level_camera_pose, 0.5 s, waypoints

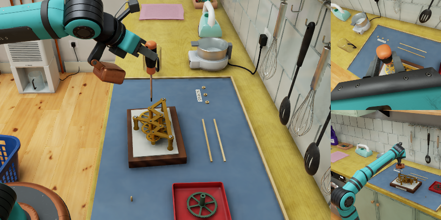R -45 408 798, 61 65 46, 62 -3 -78, 32. Camera 694, 0 61 80, 100 -1 0
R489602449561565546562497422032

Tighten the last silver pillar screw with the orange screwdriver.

R500604462535564569590497457000
